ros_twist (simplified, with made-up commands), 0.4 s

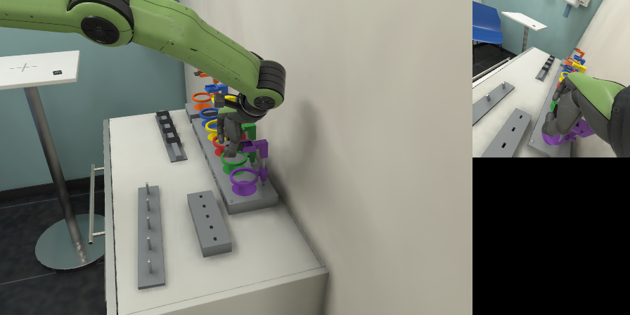R 283 -629 145, -10 18 -98, 87 49 0, 17, tips 17 24 105, 17 68 106, 6 44 73, -10 40 65. Base. Camera -431 -826 602, 82 19 -54, 23 -97 0

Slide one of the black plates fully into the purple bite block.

twist: {linear: {x: 0.035, y: 0.026, z: -0.027}, angular: {x: -0.05, y: -0.01, z: -0.01}}
gripper: {position: 0.011}
thumb: {thumb_x: 0.000, thumb_y: 0.000, thumb_z: 0.004}
index: {index_x: -0.002, index_y: 0.005, index_z: 0.008}
middle: {middle_x: 0.000, middle_y: 0.000, middle_z: 0.007}
ring: {ring_x: 0.000, ring_y: 0.000, ring_z: 0.005}
cmd_vel: {linear: {x: 0.000, y: 0.000}, angular: {z: 0.000}}
